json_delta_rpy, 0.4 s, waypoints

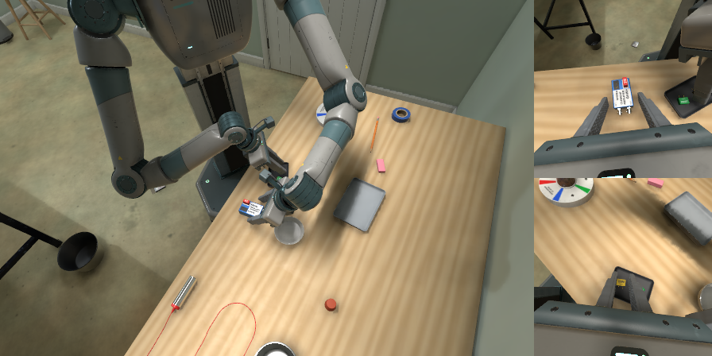R 393 57 24, 13 45 -88, 96 -29 0, 26. L 504 -84 29, -45 -36 -82, -63 78 1, 69. Camera 892 -165 819, -51 17 -84, 45 89 -9

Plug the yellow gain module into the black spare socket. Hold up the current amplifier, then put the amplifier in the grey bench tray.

{"right": {"position": {"x": 1.9, "y": 1.1, "z": -3.2}, "rotation": {"roll": 0.1, "pitch": -0.1, "yaw": -0.1}}, "left": {"position": {"x": -4.1, "y": -4.4, "z": -8.7}, "rotation": {"roll": -0.5, "pitch": -0.3, "yaw": 0.1}}}
